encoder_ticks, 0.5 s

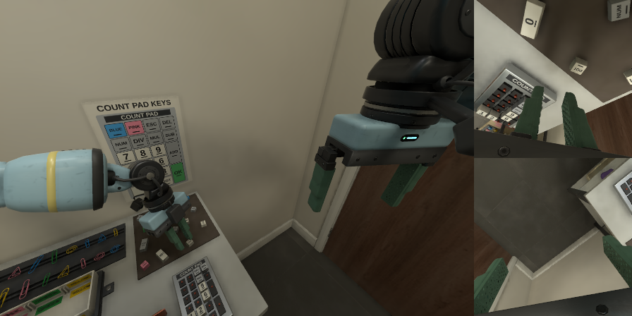R joints 143 44 -70 115 -59 113 -100, 385 -197 305, 0 0 -100, 0 100 0, 110. L joints 138 33 -117 95 -54 64 106, 505 114 66, -20 -31 -93, 85 -53 -1, 23. Torso joints 345. Base. Camera 225 -8 472, 87 -8 -49, -9 -100 0
3672,2554,1247,3360,1373,3332,909,110,3620,2419,717,3126,1429,2779,3258,23,345,0,0,2048

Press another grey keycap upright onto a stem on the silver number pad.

3672,2554,1247,3360,1374,3332,909,110,3601,2441,673,3012,1421,2698,3431,23,345,0,0,2048
